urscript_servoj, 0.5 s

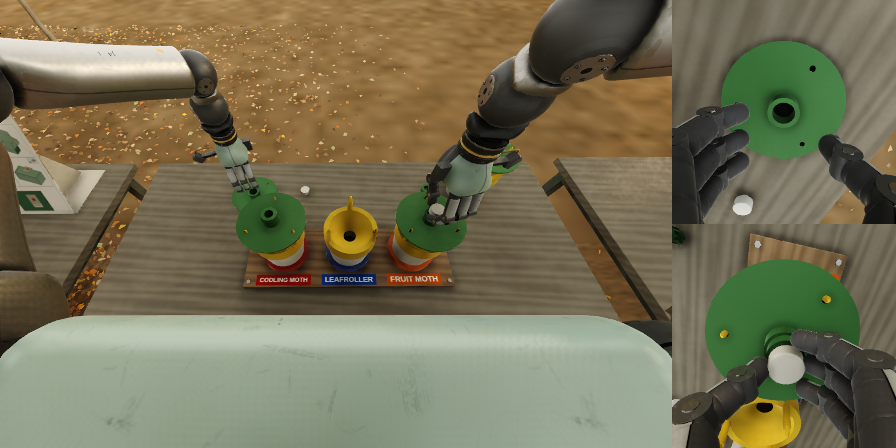R joints 139 46 -124 135 -69 27 -22, 382 -212 239, -3 1 -100, -96 -27 3, 24, tips 0 -20 145, 23 14 145, 0 22 147, -23 16 145. L joints 107 35 -126 85 -66 16 -21, 596 282 90, 0 0 -100, 94 34 0, 56, tips 0 38 145, 23 -36 146, 0 -36 146, -23 -36 147. Torso joints 697. Base. Head 0 60. Camera 121 0 627, 50 0 -87, 0 -100 0
servoj([2.4236, 0.8009, -2.1573, 2.3591, -1.2089, 0.4769, -0.3790]) # right
rq_move(206) # right
set_thumb([0.000, -0.020, 0.145]) # right
set_index([0.023, 0.014, 0.145]) # right
set_middle([0.000, 0.022, 0.147]) # right
set_ring([-0.023, 0.016, 0.145]) # right
servoj([1.8703, 0.6169, -2.1980, 1.4776, -1.1441, 0.2810, -0.3742]) # left
rq_move(142) # left
set_thumb([0.000, 0.038, 0.145]) # left
set_index([0.023, -0.036, 0.146]) # left
set_middle([0.000, -0.036, 0.146]) # left
set_ring([-0.023, -0.036, 0.147]) # left
set_torso([0.697])
set_base([0.000, 0.000, 0.0000])
set_head([-0.0010, 1.0484])

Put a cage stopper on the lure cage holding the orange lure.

servoj([2.4074, 0.8045, -2.1668, 2.3528, -1.2073, 0.4568, -0.3915]) # right
rq_move(237) # right
set_thumb([0.000, -0.013, 0.143]) # right
set_middle([0.000, 0.011, 0.143]) # right
set_ring([-0.023, 0.015, 0.145]) # right
servoj([1.8699, 0.6161, -2.1981, 1.4761, -1.1442, 0.2817, -0.3747]) # left
rq_move(141) # left
set_index([0.023, -0.037, 0.147]) # left
set_ring([-0.023, -0.036, 0.146]) # left
set_base([0.000, 0.000, -0.0001])
